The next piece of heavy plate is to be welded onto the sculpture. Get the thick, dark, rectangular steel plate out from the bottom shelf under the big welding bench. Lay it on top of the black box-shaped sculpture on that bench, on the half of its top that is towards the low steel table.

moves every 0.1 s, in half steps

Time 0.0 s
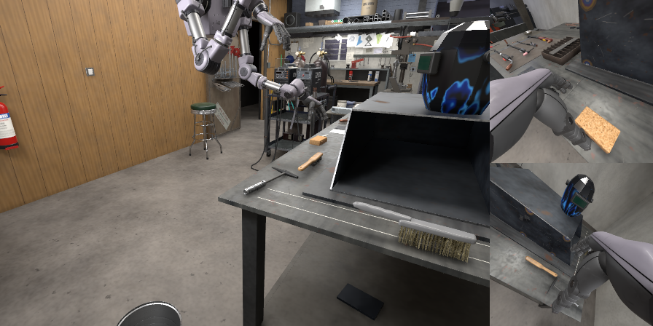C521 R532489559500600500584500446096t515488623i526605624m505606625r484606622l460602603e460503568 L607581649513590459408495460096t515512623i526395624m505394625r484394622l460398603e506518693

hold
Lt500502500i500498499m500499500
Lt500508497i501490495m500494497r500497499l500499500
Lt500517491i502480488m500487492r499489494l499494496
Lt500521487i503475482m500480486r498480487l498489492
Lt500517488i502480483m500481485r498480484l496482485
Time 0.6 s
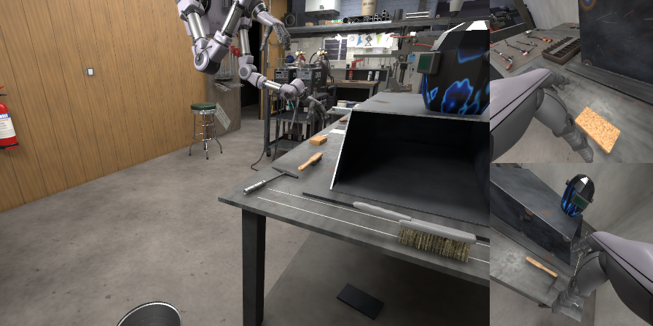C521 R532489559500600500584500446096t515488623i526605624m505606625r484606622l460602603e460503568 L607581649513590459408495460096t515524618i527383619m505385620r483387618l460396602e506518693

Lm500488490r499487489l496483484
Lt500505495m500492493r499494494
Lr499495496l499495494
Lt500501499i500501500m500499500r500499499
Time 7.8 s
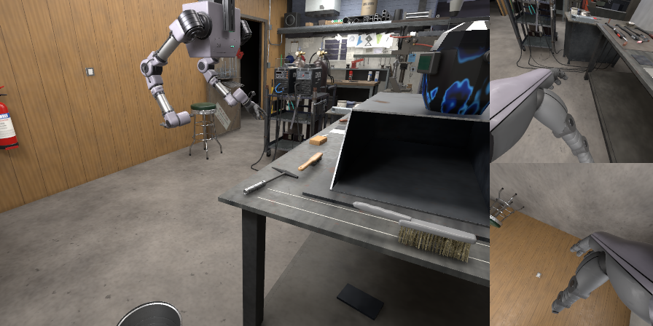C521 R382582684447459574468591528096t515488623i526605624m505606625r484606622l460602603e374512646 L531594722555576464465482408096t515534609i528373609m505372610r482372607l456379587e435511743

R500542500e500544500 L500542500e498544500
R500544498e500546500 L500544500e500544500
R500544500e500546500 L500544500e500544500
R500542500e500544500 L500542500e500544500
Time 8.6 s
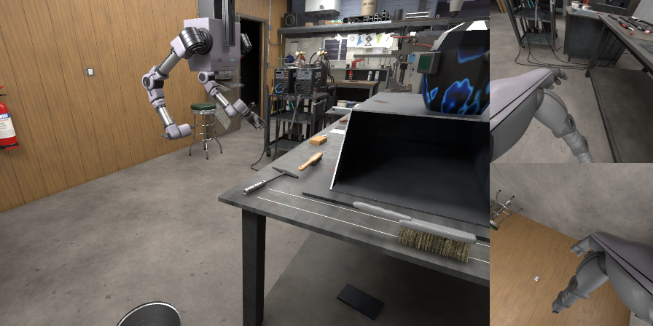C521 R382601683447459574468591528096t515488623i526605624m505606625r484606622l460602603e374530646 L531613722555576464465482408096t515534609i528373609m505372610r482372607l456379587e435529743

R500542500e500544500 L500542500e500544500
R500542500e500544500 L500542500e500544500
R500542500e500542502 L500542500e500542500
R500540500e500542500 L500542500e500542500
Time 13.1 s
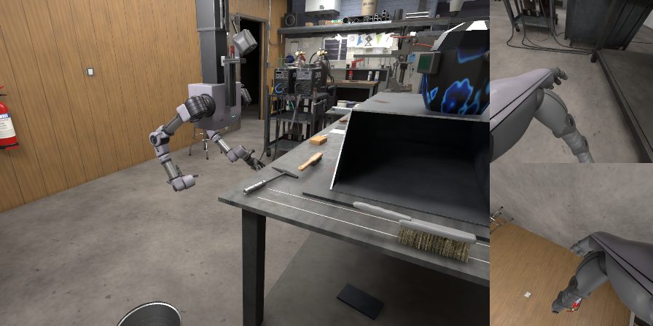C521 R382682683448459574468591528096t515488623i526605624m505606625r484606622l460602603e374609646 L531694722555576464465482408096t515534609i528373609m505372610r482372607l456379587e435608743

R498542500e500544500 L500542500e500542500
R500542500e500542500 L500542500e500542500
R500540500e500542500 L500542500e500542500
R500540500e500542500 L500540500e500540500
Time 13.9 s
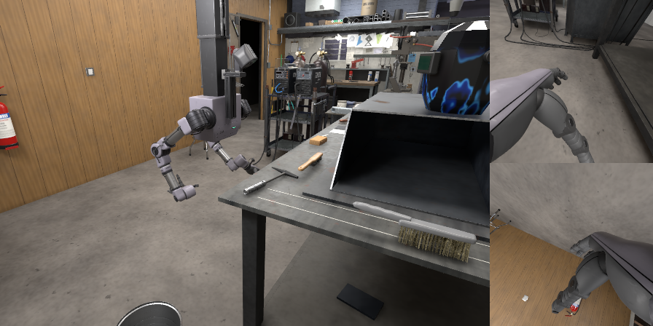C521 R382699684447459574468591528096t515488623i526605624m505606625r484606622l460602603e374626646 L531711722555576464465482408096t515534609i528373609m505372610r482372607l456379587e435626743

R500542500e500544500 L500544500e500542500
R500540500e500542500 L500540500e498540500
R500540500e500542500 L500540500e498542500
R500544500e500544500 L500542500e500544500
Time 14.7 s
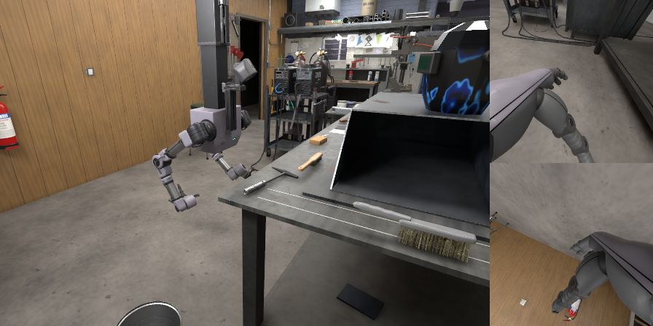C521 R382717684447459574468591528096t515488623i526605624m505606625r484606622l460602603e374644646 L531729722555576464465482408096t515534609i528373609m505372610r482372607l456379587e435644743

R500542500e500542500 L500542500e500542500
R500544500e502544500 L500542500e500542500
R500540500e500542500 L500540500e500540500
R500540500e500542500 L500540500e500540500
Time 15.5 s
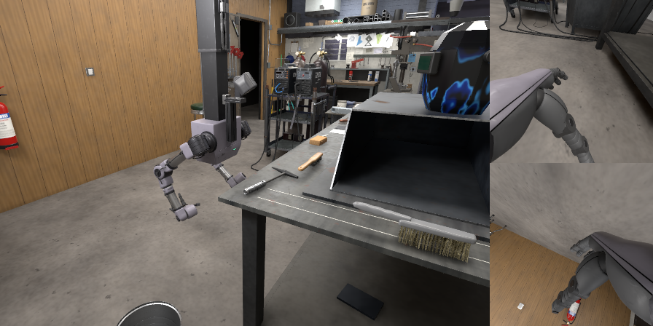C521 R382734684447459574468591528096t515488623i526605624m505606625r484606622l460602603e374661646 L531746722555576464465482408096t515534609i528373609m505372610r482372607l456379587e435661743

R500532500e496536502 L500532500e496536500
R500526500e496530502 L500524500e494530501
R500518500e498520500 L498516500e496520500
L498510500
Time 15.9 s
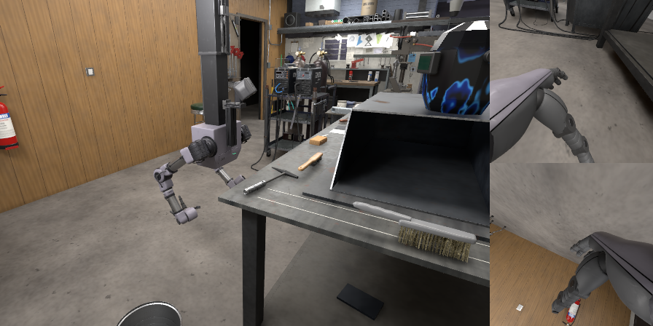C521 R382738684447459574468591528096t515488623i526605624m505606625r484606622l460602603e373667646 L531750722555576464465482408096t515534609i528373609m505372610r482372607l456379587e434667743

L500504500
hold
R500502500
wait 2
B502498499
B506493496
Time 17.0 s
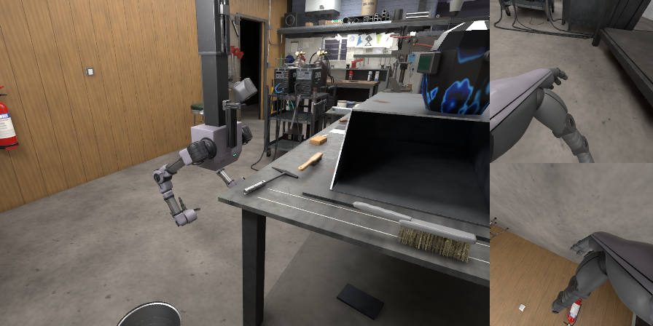C521 R383738677450458576469591529096t515488623i526605624m505606625r484606622l460602603e374667639 L534750711554576463463482409096t515534609i528373609m505372610r482372607l456379587e438667734

B532462479
B536457476
B540453473
B543449471
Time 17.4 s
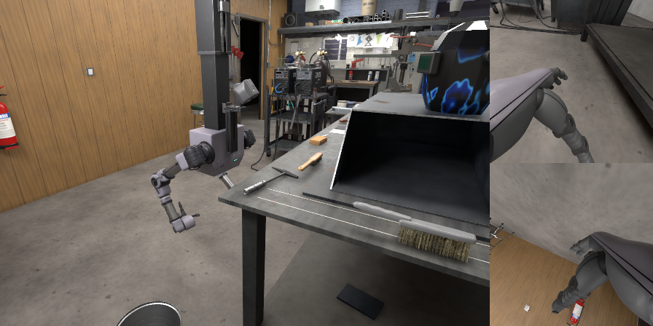C521 R387738660455458579471591531096t515488623i526605624m505606625r484606622l460602603e375667623 L539750683551576459457482412096t515534609i528373609m505372610r482372607l456379587e445667713

B546446470
B546445469
B548443468
B547443468
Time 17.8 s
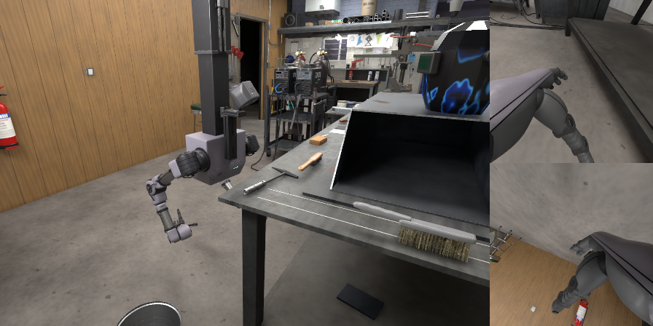C521 R390738636462459583474591533096t515488623i526605624m505606625r484606622l460602603e375667601 L544750646547576455449481416096t515534609i528373609m505372610r482372607l456379587e453667685

B548442467
B547443468
B546445470
B544447471
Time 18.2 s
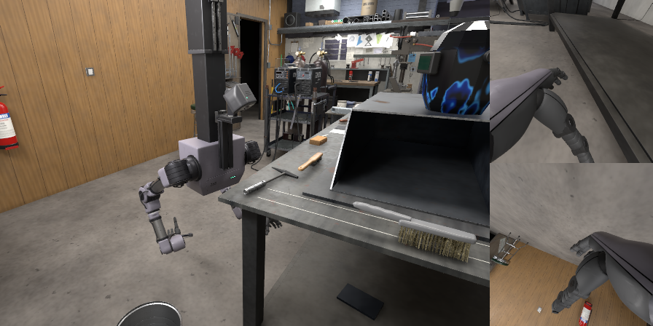C521 R391738612470459586477591536096t515488623i526605624m505606625r484606622l460602603e372667578 L545750607543576451442482421096t515534609i528373609m505372610r482372607l456379587e458667655

B541451472
B538455474
B534460477
B530465480
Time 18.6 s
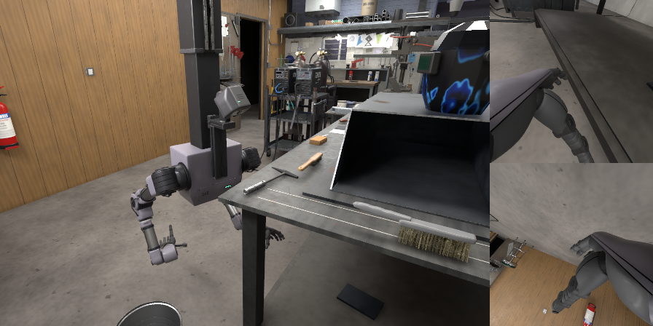C521 R390738594476459588479591537096t515488623i526605624m505606625r484606622l460602603e369667561 L543750579539576448436481425096t515534609i528373609m505372610r482372607l456379587e460667630

B526470483
B521476486
R500500504 B516482490
B510489494
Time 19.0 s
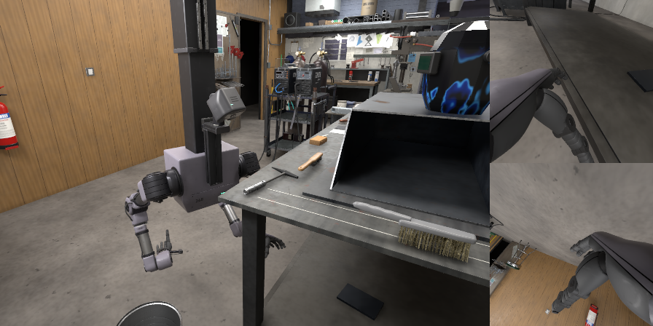C521 R389738582480459589481591538096t515488623i526605624m505606625r484606622l460602603e366667551 L541750560537576446433481428096t515534609i528373609m505372610r482372607l456379587e460667616

hold
hold
hold
L519500494502500498500 B500500500
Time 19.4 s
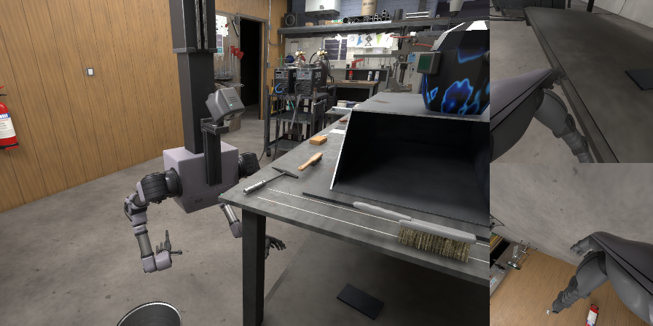C521 R389738581480459589481591538096t515488623i526605624m505606625r484606622l460602603e366667549 L541750558537576446433482428096t515534609i528373609m505372610r482372607l456379587e460667615

L538500474505500493500
L560500456507500491500
L571500451509498491500
L583500449511498491500
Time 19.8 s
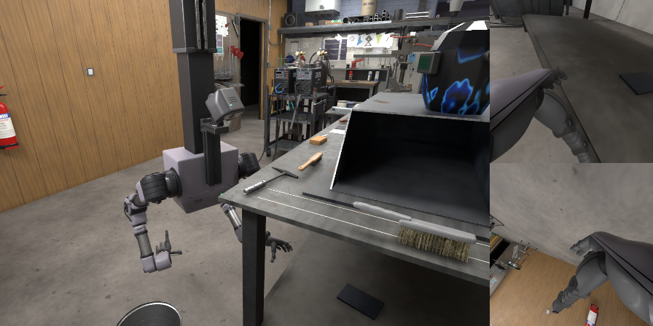C521 R388738580480459589481591538096t515488623i526605624m505606625r484606622l460602603e366667549 L550750552540576449432487428096t515534609i528373609m505372610r482372607l456379587e467676611

L591500447513498491500
L596500440515498492500
L598500434518498496500
L600502432520498498500
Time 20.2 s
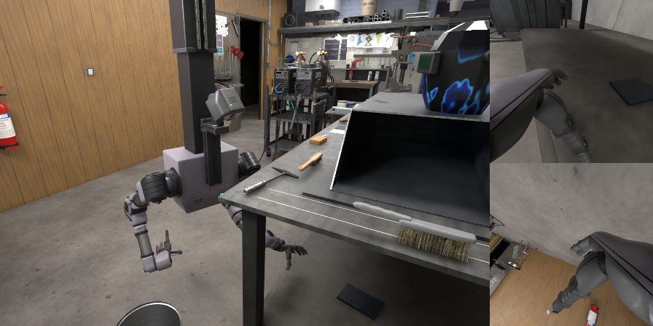C521 R388738581480459589481591538096t515488623i526605624m505606625r484606622l460602603e366667549 L571751540545579458432499426096t515534609i528373609m505372610r482372607l456379587e481691599

L602504433520498500500
L602506437521498504500
L602506439521498508500
L600508440521500510500
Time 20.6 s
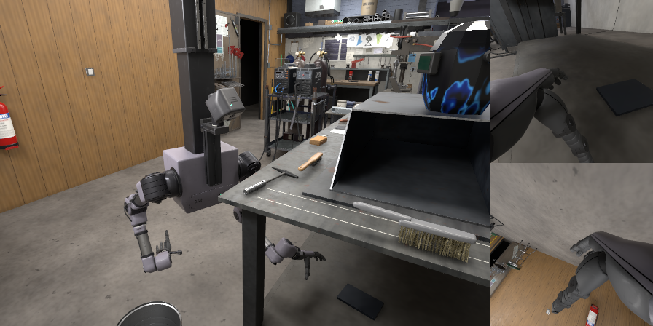C521 R388738580480459589481591538096t515488623i526605624m505606625r484606622l460602603e366667549 L592752527543585470433508426096t515534609i528373609m505372610r482372607l456379587e500701582

L600510438521500512500
L600514438520500516500
L597516442518498518500
L589518449516500520500
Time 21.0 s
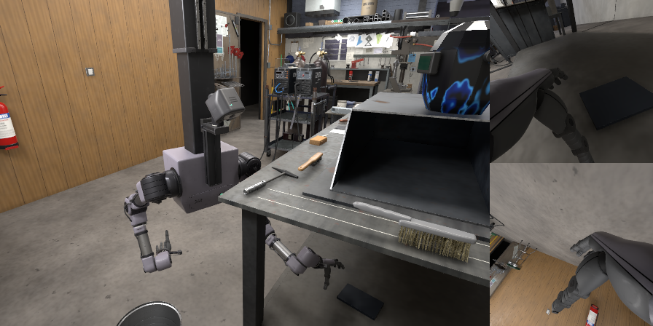C521 R388738580480459589481591538096t515488623i526605624m505606625r484606622l460602603e366667549 L609755517535592481432511428096t515534609i528373609m505372610r482372607l456379587e520703562

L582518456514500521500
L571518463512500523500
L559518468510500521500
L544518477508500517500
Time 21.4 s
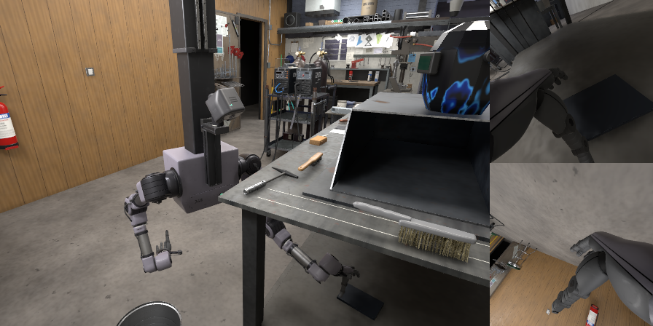C521 R389738580480459589481591538096t515488623i526605624m505606625r484606622l460602603e366667549 L626759508519598491430507428096t515534609i528373609m505372610r482372607l456379587e537697544

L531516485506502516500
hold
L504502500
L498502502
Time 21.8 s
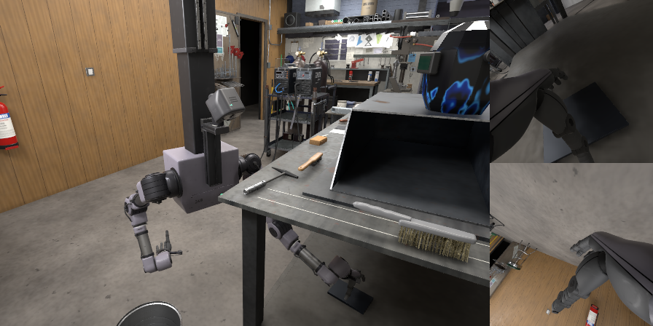C521 R389739580480459589481591538096t515488623i526605624m505606625r484606622l460602603e366667549 L630761506512599493429504429096t515534609i528373609m505372610r482372607l456379587e542693538

hold
L496500502
L481502514500498500500
L465506528
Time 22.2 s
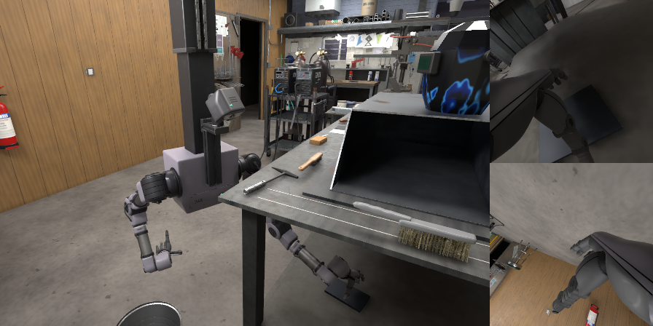C521 R389739580480459589482591538096t515488623i526605624m505606625r484606622l460602603e366667549 L629761506512599493430504429096t515534609i528373609m505372610r482372607l456379587e541694539

L454508539
L452508539498500500500
L468504525
hold
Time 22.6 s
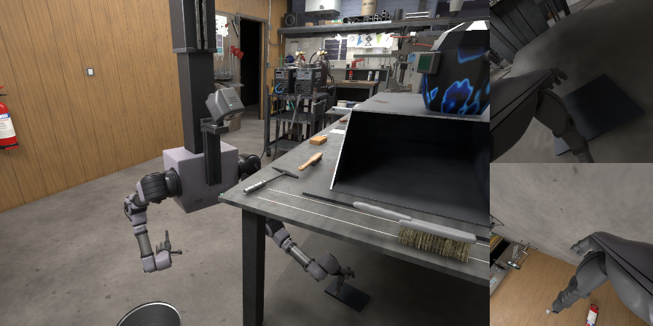C521 R388738581480459589481591538096t515488623i526605624m505606625r484606622l460602603e366667549 L620763514512599492430503428096t515534609i528373609m505372610r482372607l456379587e534699549

hold
hold
hold
hold
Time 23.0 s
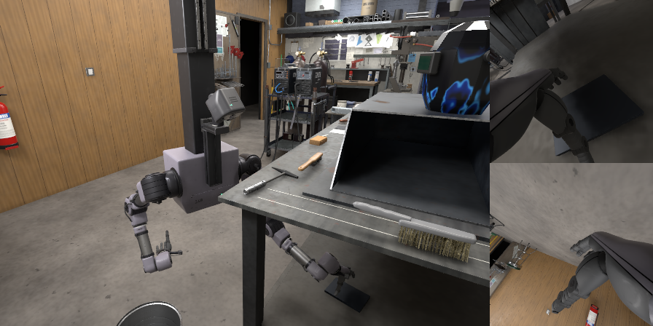C521 R389739580480459589482591538096t515488623i526605624m505606625r484606622l460602603e366667549 L621763513512599492430503429096t515534609i528373609m505372610r482372607l456379587e534699549

L496502502
L498502500
hold
hold
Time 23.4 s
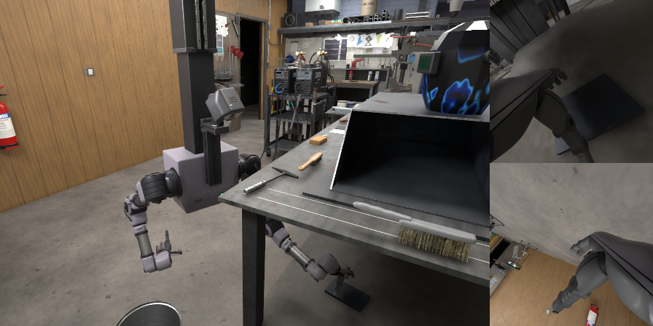C521 R388738580480459589481591538096t515488623i526605624m505606625r484606622l460602603e366667549 L620763513512599492430503428096t515534609i528373609m505372610r482372607l456379587e534699549

hold
hold
L501514510
L504528516502500500500t500498501i500502501m500501501r500503502l500501501
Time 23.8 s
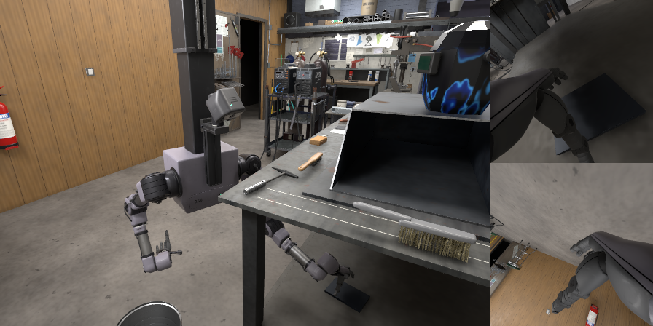C521 R389738580480459589481591538096t515488623i526605624m505606625r484606622l460602603e366667549 L620763513512599492430503429096t515534609i528373609m505372610r482372607l456379587e534699549

L503538514i500501500m500501500l501502503
L502536504t500492506i500504503m500502501r501505504l501504505
L500528498t500498501i500502502m500502502r500502502l500501501
L498518498t500498504i500503503m500504504r500502502l501503503
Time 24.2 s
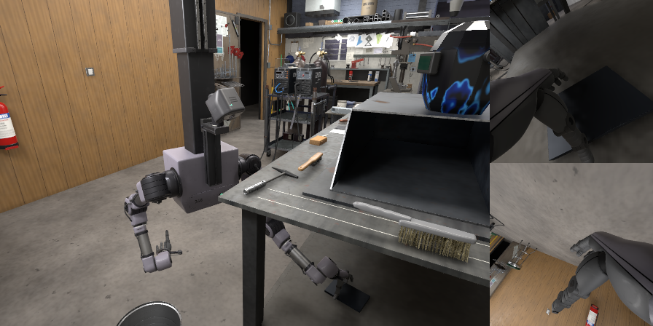C521 R389738580480459589481591538096t515488623i526605624m505606625r484606622l460602603e366667549 L621771515512599493430504429096t515529613i528376612m505374611r482377611l457382591e535698547

L498510500i500503503m500504504r500501501l500501501
Lt500490506i500504502m500502500
Lt500500501i500500501m500501501
Lt500496502i500502501m500501501r500503502l500501501
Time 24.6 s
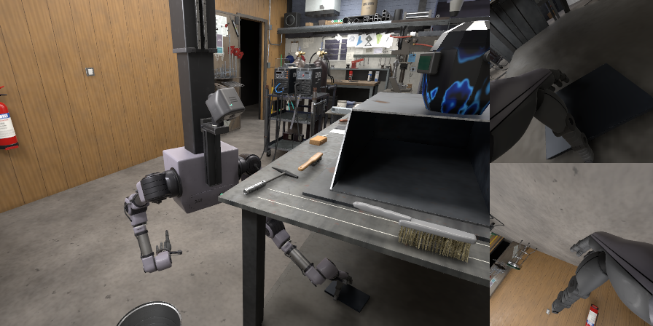C521 R389738580480459589481591538096t515488623i526605624m505606625r484606622l460602603e366667549 L621772516512599493430504429096t515525617i528379614m505377614r482378611l457384592e535698547

Lt500487506i500507504m500505503r501505504l501504504
Lt500500499i500502502m500501502r500503502l501503503
Lt500499499i500503503m500503503r500505503l501505504
Lt500509495i499505504m500505505r501507504l501506505
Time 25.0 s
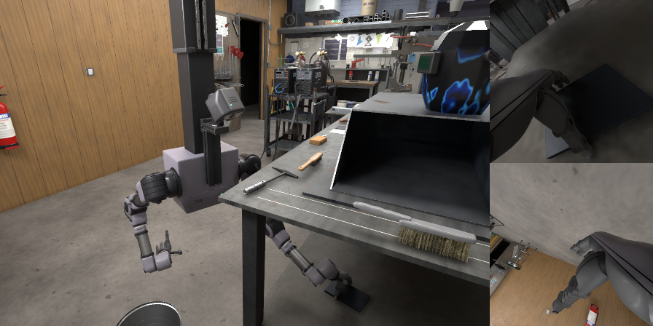C521 R388738580480459589481591538096t515488623i526605624m505606625r484606622l460602603e366667549 L621772515512599493430504429096t515522618i527382617m505380617r483382615l458388596e535698547

Li499510506m500510506r501510506l502509506
Li499506504m500511506r500504503l501505503
Lt500490504i500505501m500502499r500502501
Lt500473508i499512503m500504499r500505501
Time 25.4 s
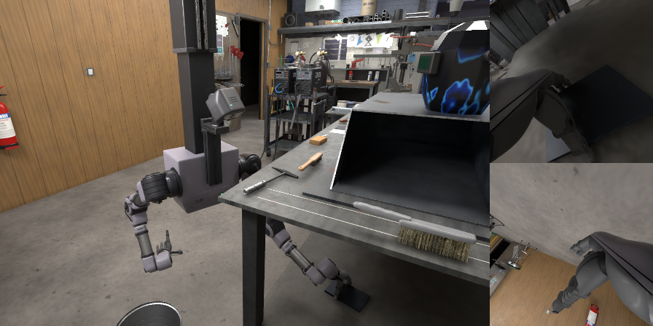C521 R389738581480459589482591538096t515488623i526605624m505606625r484606622l460602603e366667549 L621772516513599493430504429096t515525617i527389621m505389623r483388619l460396601e535698547

Lt500458509i499520504m500508500r500507502
Lt501460506i499522505m500511501
Li498524505m500513502l500500501
Li498524505r500508502
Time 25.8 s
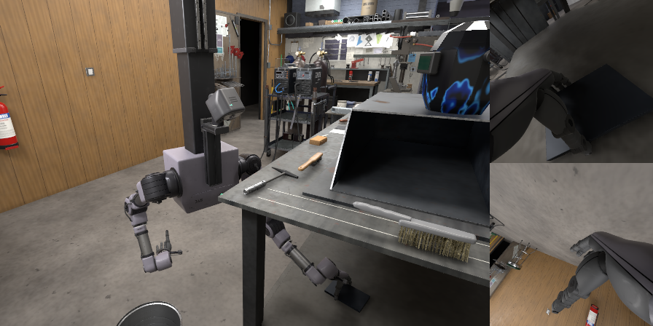C521 R389738580480459589482591538096t515488623i526605624m505606625r484606622l460602603e366667549 L621772516512599493430504428096t515517620i527388620m505388621r483387618l460395601e535698547

Li498524505
Li498524505
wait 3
B501497502
B501490508
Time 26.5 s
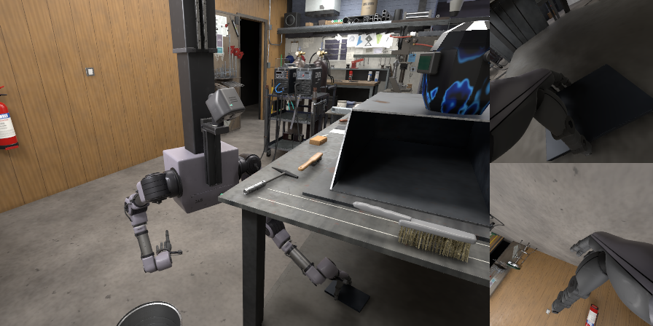C521 R389738580480459589481591538096t515488623i526605624m505606625r484606622l460602603e366667549 L621772516513599493430504428096t515518620i527389621m505388621r483388618l460395602e535698547

B501479518
B502468528
Lt500464505i498524505 B503457538
B504448546
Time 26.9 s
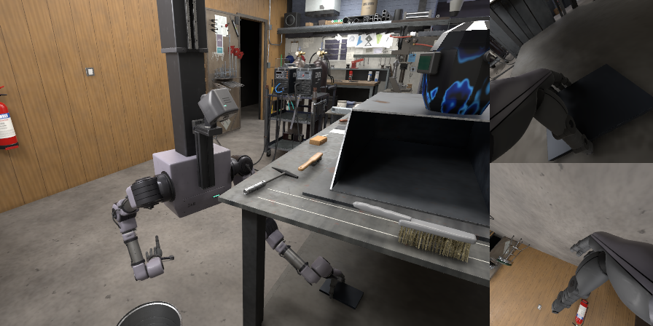C521 R378739568474459587479591537096t515488623i526605624m505606625r484606622l460602603e356667536 L615772519514599493435504424096t517517621i527388620m505388621r483388618l460395602e525698545

B505440553
B506435557
Lt497465505i498525506m500513502 B507432559
B508429561
